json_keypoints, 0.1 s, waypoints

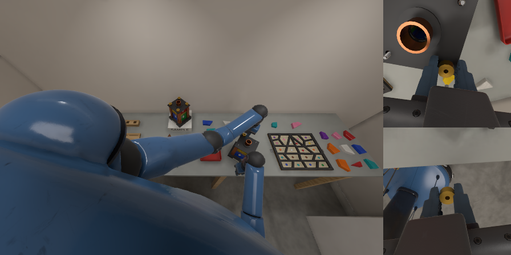R 409 -106 113, 0 0 -100, 61 -79 0, 21. L 630 -41 176, -1 0 -100, 6 100 0, 27. Base. Camera 91 35 891, 48 29 -83, 51 -86 0
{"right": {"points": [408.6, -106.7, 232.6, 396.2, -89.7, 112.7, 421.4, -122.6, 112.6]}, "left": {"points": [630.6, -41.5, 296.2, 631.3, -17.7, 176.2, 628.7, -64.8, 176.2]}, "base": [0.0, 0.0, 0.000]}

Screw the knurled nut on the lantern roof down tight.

{"right": {"points": [409.5, -105.7, 232.7, 402.8, -97.6, 112.7, 415.2, -113.8, 112.7]}, "left": {"points": [631.3, -40.4, 296.3, 621.0, -15.7, 176.3, 640.8, -64.6, 176.2]}, "base": [0.1, 0.0, 0.000]}
